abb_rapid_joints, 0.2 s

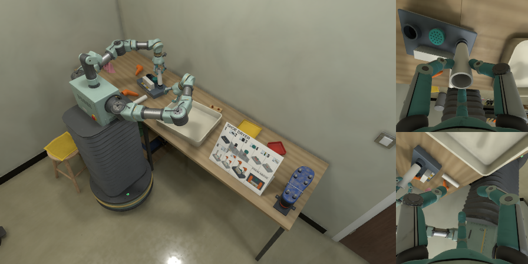R joints 110 67 -99 105 -76 93 -2, 426 -256 277, -7 59 -80, -98 -18 -4, 66, tips 0 -41 147, 35 20 146, -36 21 146. L joints 101 11 -96 59 -115 112 -42, 612 72 217, 0 0 -100, 60 -80 0, 31, tips 0 23 145, 20 -13 146, -21 -12 146. Torso joints 349. Base. Camera -509 -1236 1429, 52 40 -75, 65 -76 5
T_ROB_R: MoveAbsJ [110.5,66.7,-99.1,104.7,-76.3,93.4,-2.2], vmax, fine, tool0;
T_ROB_R: g_MoveTo 65.9;
T_ROB_R: Set_thumb [0.0,-41.1,147.1];
T_ROB_R: Set_index [35.2,20.4,146.3];
T_ROB_R: Set_middle [-35.7,20.5,146.1];
T_ROB_L: MoveAbsJ [101.3,11.3,-96.4,59.3,-115.2,112.4,-42.2], vmax, fine, tool0;
T_ROB_L: g_MoveTo 31.2;
T_ROB_L: Set_thumb [0.0,22.6,145.1];
T_ROB_L: Set_index [20.1,-12.8,145.6];
T_ROB_L: Set_middle [-21.0,-12.2,146.0];
Set_torso [348.5];
Set_base [0.0,0.0,0.0];

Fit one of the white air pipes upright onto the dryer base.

T_ROB_R: g_MoveTo 65.6;
T_ROB_R: Set_index [35.7,20.5,146.3];
T_ROB_R: Set_middle [-35.5,20.3,146.1];
T_ROB_L: MoveAbsJ [100.6,10.5,-96.9,57.4,-114.9,112.5,-43.5], vmax, fine, tool0;
T_ROB_L: g_MoveTo 15.9;
T_ROB_L: Set_thumb [-1.0,5.4,137.1];
T_ROB_L: Set_index [-5.1,-0.5,130.5];
T_ROB_L: Set_middle [6.0,1.2,130.8];
Set_base [0.1,0.0,0.0];
